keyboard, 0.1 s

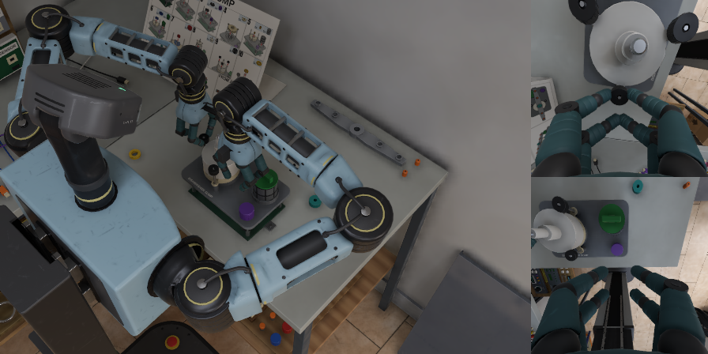R -53 970 718, 0 100 0, 73 0 -69, 29, tips 18 -22 131, 19 23 131, -19 23 131, -19 -23 131. L -166 1063 909, 0 100 0, -55 0 -84, 16, tips 20 16 129, 19 -17 130, -19 -4 126, -19 5 126. Base. Camera 1230, 0 81 59, 100 0 0

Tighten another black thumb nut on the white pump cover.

L> d1 w1 e3 x15
